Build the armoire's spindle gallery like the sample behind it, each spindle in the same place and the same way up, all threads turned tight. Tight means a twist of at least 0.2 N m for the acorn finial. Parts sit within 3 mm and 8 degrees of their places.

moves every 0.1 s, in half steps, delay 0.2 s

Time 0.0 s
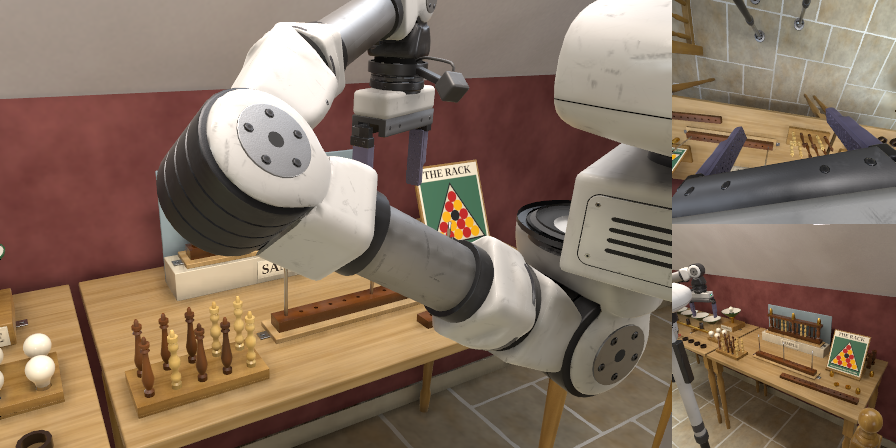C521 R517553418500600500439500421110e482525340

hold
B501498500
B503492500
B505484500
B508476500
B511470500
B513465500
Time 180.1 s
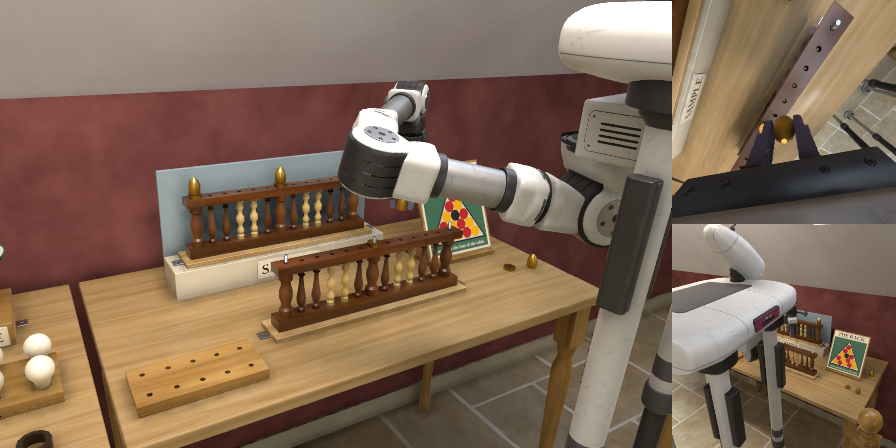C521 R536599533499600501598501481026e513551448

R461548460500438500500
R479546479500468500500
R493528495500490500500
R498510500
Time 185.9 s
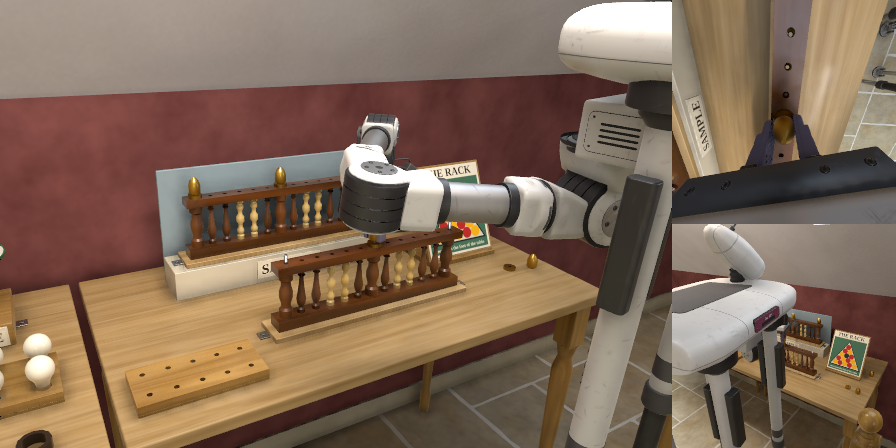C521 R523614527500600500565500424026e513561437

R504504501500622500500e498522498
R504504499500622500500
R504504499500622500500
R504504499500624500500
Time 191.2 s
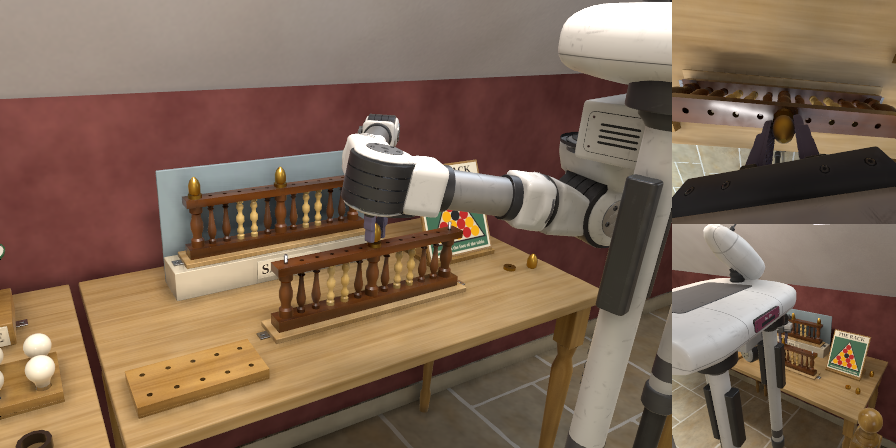C521 R523614527499600500575500566026e514554437

R502500502500630500500
R502500502500630500500
R502500502500630500500e497522506
R502500502500630500500
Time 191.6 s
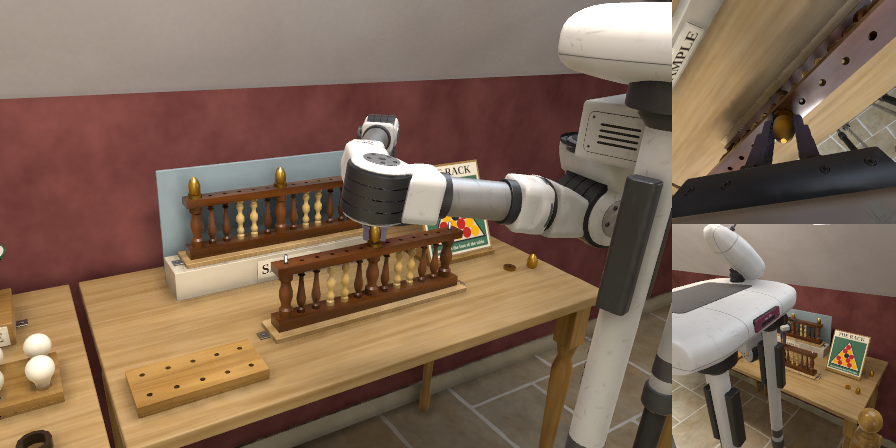C521 R523614527500600500599500483026e514558437

R502500500500628500500
R502500500500628500500
R504500501500630500500
R504500501500630500500
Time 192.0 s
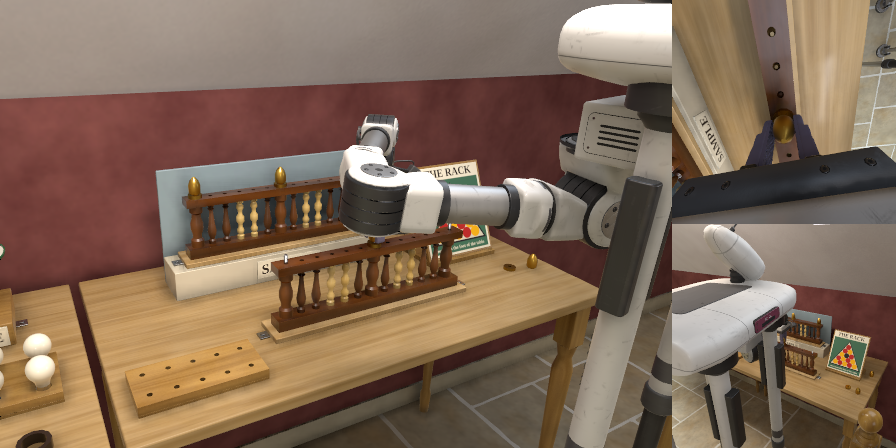C521 R522614527500600500548500413026e513562437

R504500501500630500500
R504500501500630500500e498522502
R504500501500630500500
R504500499500630500500
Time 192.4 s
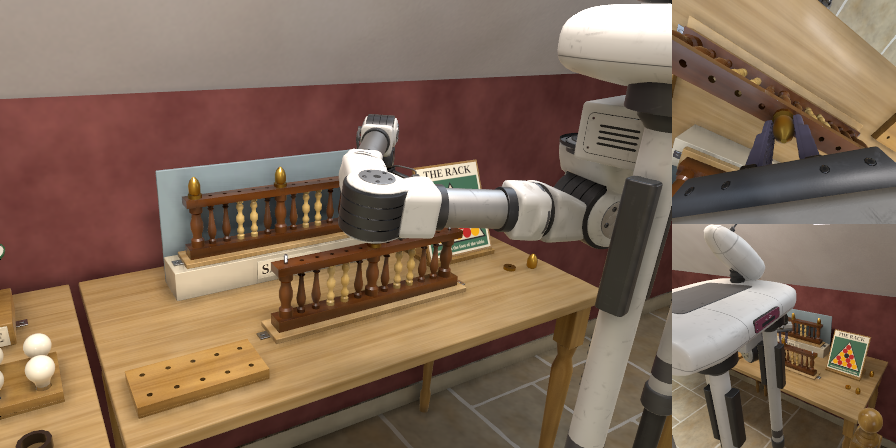C521 R522614528500600500462500408026e513564438

R504500499500630500500
R504500499498602500500
R502500498498556500500
hold
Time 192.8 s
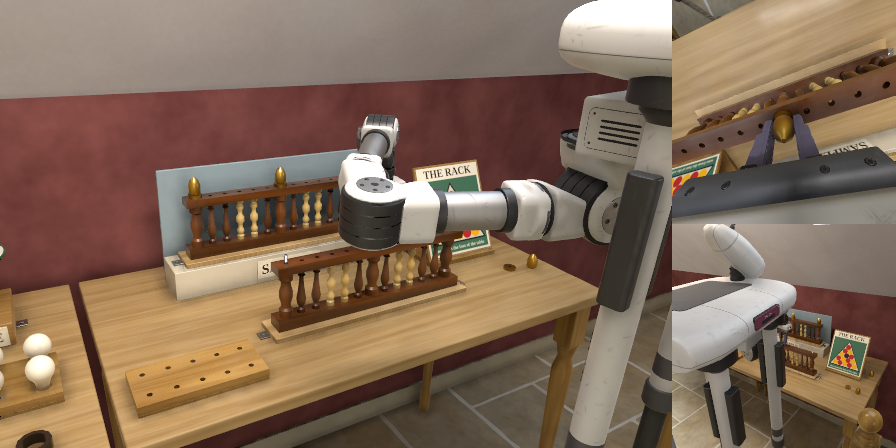C521 R522614528500600501404500472026e513567438

hold
hold
R502500498500498500510
R502500498500498500509
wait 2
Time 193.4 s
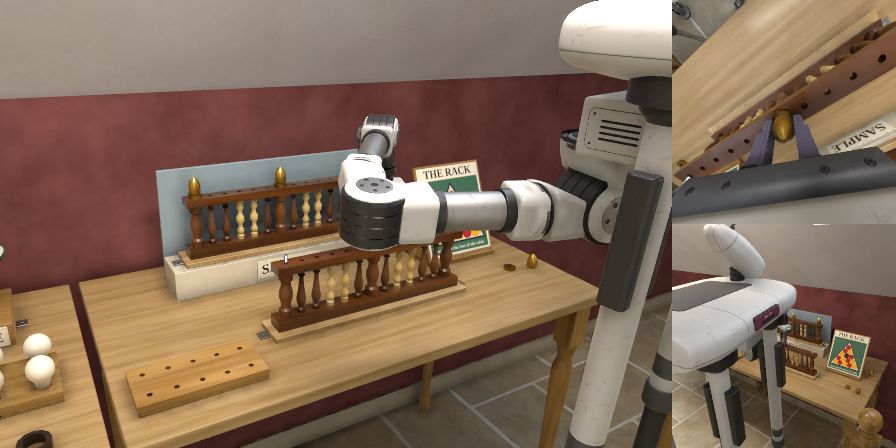C521 R522614528500600501401500486026e513567438

hold
hold
R500500500500474500500
R500500500500426500500
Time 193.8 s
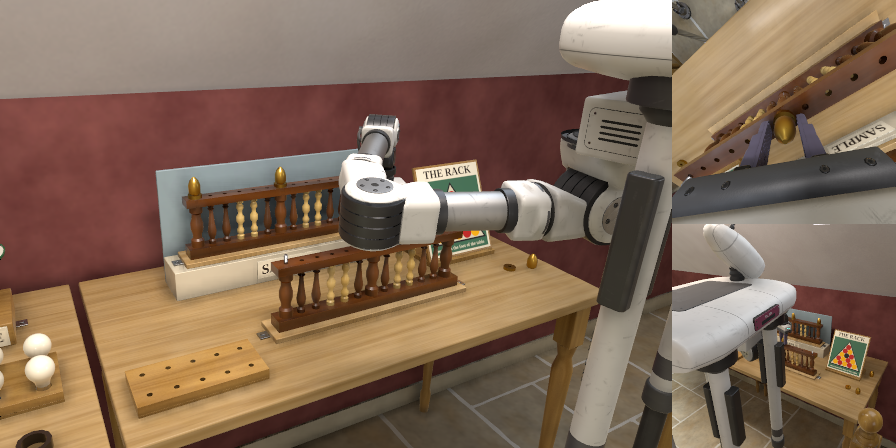C521 R523614527500600501401500485035e513567438

R500500500500388500500
R500500500500372500500
R500500500500370500500
R500500500500370500500
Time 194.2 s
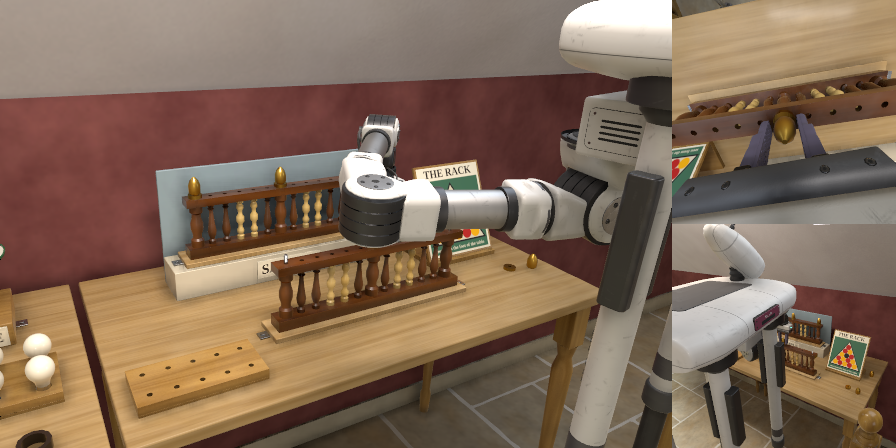C521 R523614527500600500423500436035e513566438

R500500500500372498500
R500500500500372498500e501494496
R500500500500370500500
R500500500500370500500
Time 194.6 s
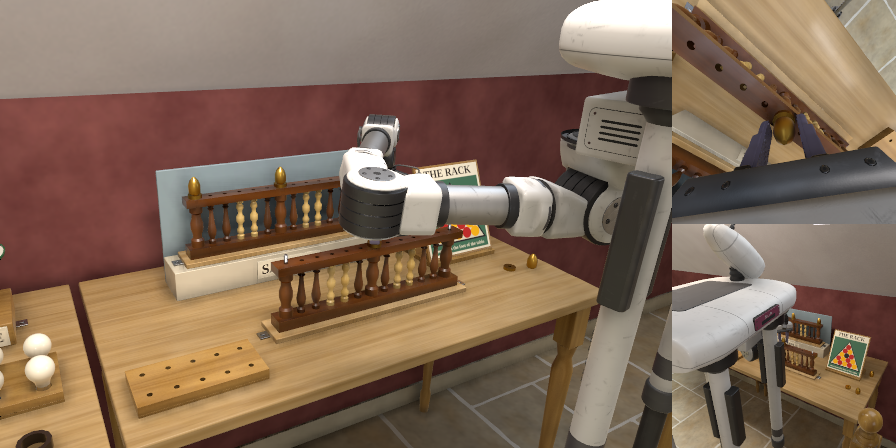C521 R523614527500600500501500400035e513563438

R500500500500372500500
R500500500500372500500
R500500500500370500500
R500500500500370500500e502488502
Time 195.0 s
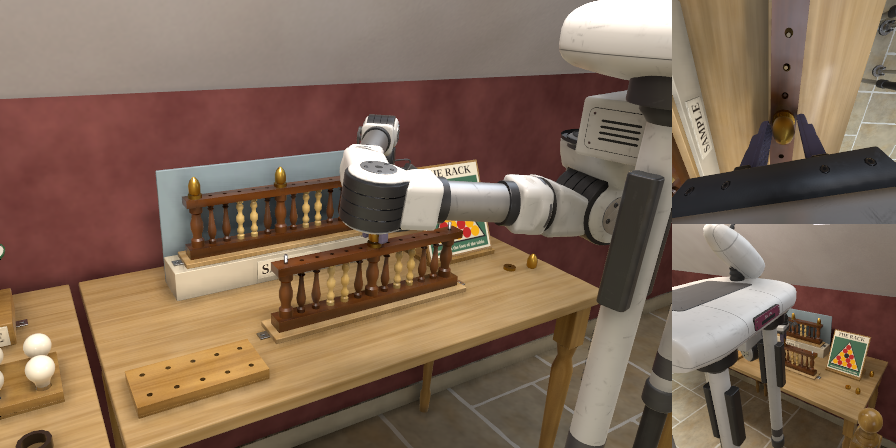C521 R523614527500600500579500439035e513561437

R500500500500370500500
R500500500500372500500
R500500500500372500500
R500500500500372500500
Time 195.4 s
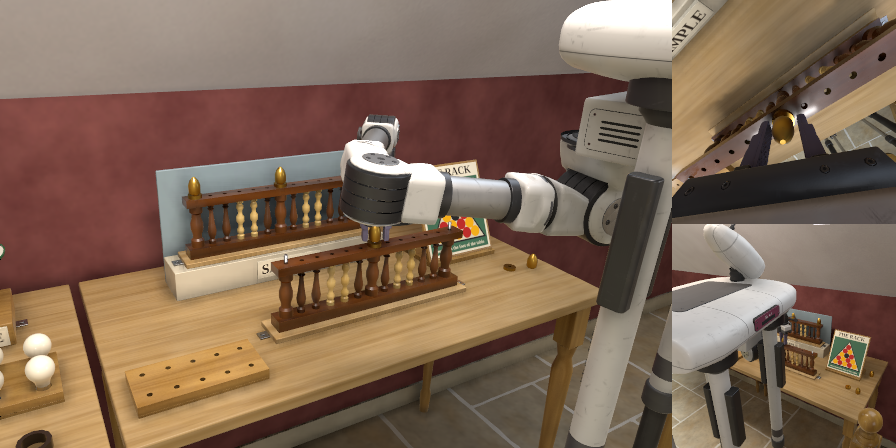C521 R523614528500600500597500524035e513558437

R500500500500370500500e502484500
R500500500500370500500
R500500500500370500500
R500500500500372500500
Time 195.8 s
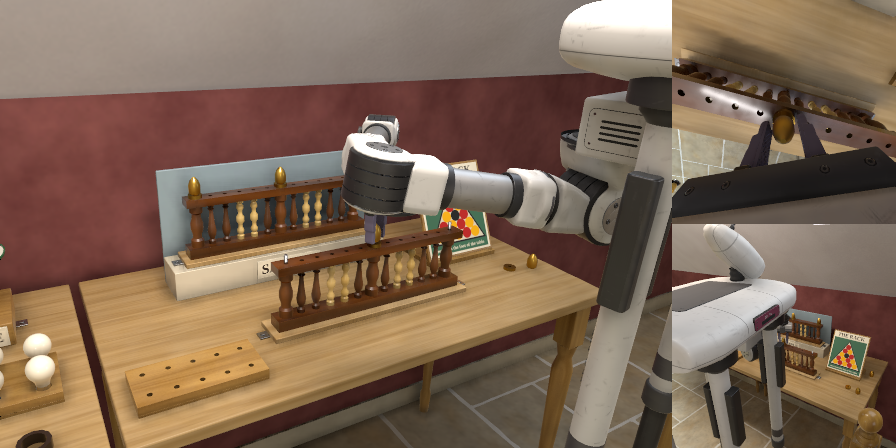C521 R523614528500600500542500591035e514554437

R500500498500398500465
R500500500500446500500
hold
R500500500500498500500
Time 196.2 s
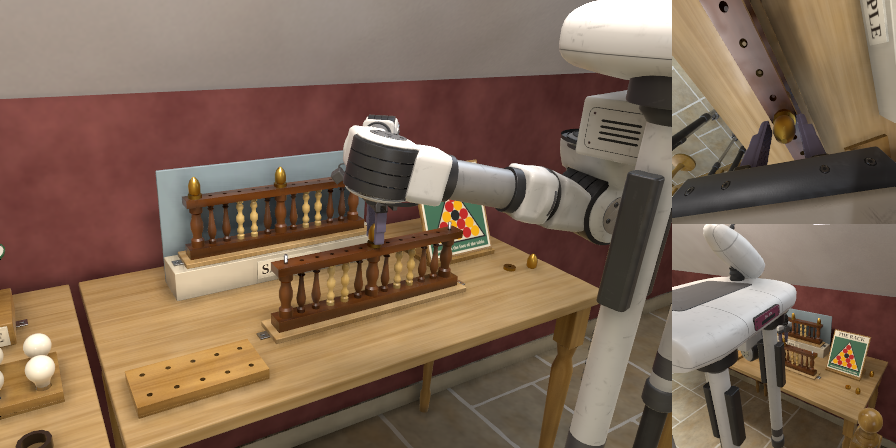C521 R523614527500600500467500594035e515550437

hold
hold
R500500498500528500500
R500500498500574500500
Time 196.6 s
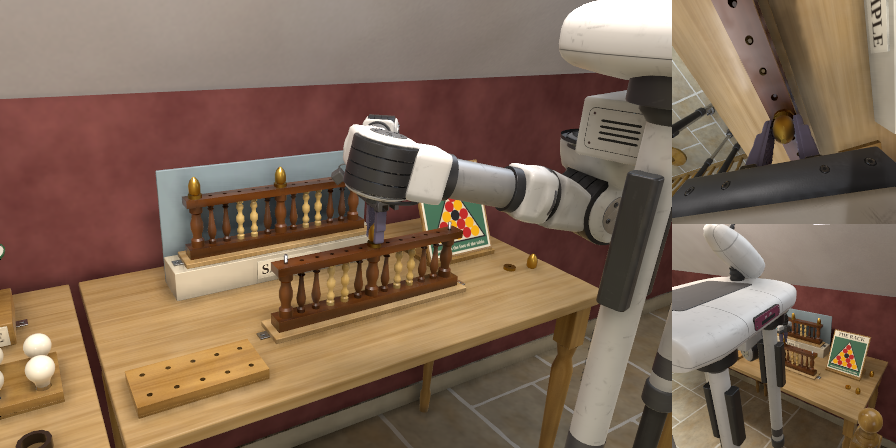C521 R523614528500600500464500593027e515549437

R500500500500612500500e496524501
R500500500500628500500
R500500500500630500500
R500500500500630502500
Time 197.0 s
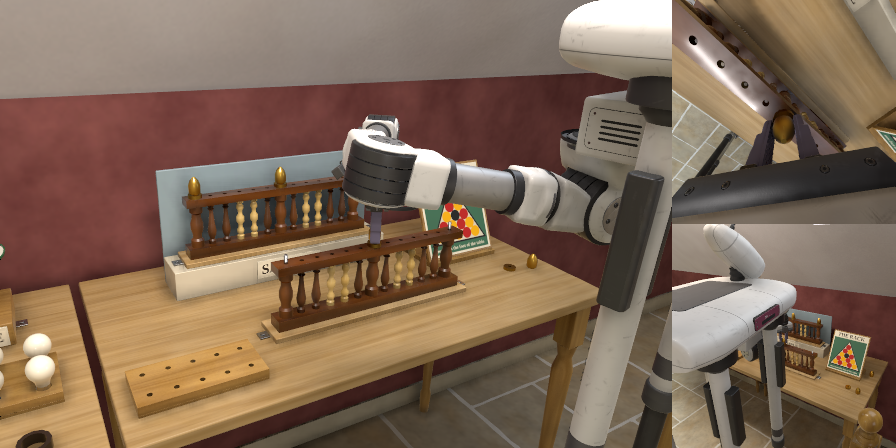C521 R523614528500600500517500599026e514552437

R500500500500630500500e496526499
R500500500500630500500
R500500500500630500500
R502500502500630500500
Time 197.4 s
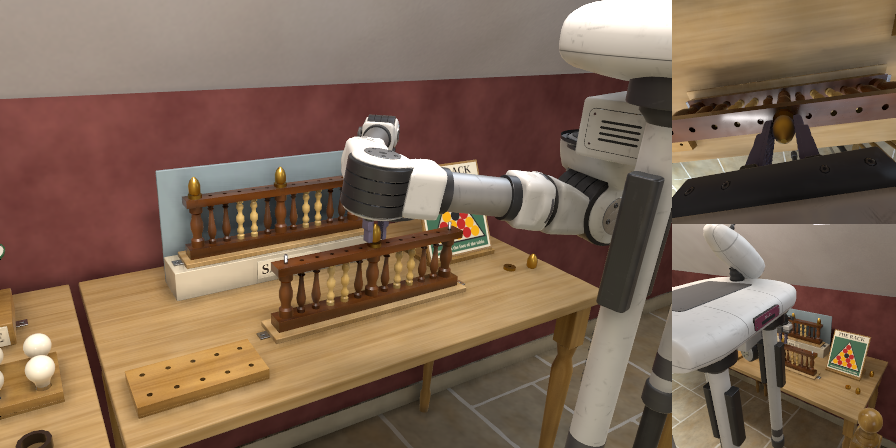C521 R523614527500600500588500548026e514556437

R502500502500628500500
R502500502500628500500
R502500500500630500500
R502500500500630500500e498522500
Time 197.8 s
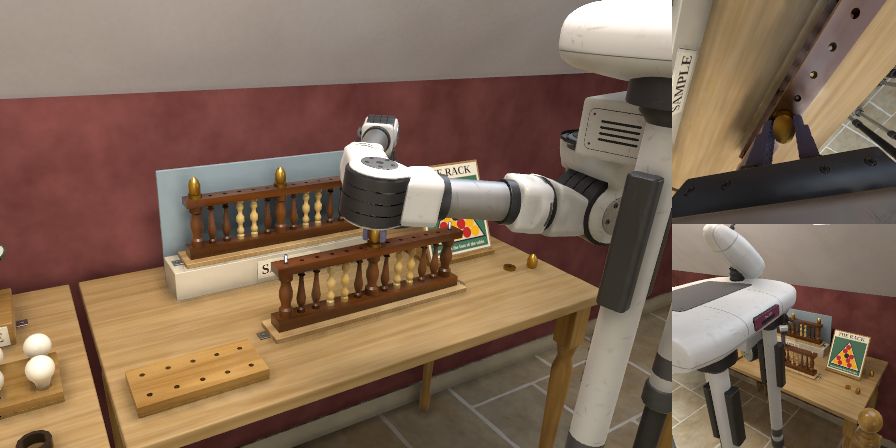C521 R522614527500600500592500462026e513560437

R502500500500630500500
R504500501500630500500
R504500501500630500500
R504500501500630500500
